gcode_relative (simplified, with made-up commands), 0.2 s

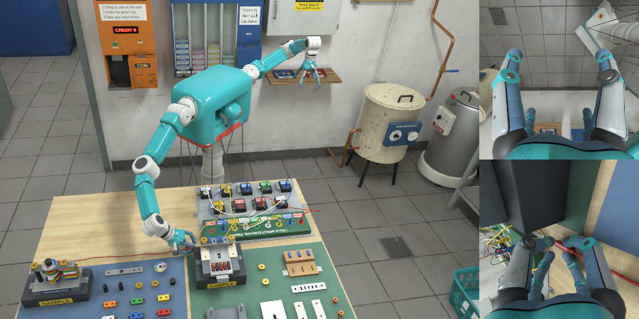R 404 -636 18, 43 50 -75, -88 4 -47, 21, tips 0 -18 123, 16 0 123, 0 17 122, -19 0 123. L 327 426 363, 0 0 -100, 0 -100 0, 126, tips 0 73 123, 73 0 123, 0 -73 123, -73 0 123. Base. Camera 1132 -1393 1267, -45 66 -60, 81 59 4

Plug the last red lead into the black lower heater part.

T1 G91 G1 X0.0 Y0.0 Z0.0 A0.0 B0.0 C0.0 S15.3
T1 M100 (thumb) 0.0 4.1 0.0
T1 M100 (index) -1.1 0.0 0.3
T1 M100 (middle) 0.0 0.1 0.2
T1 M100 (ring) 3.6 0.0 0.1
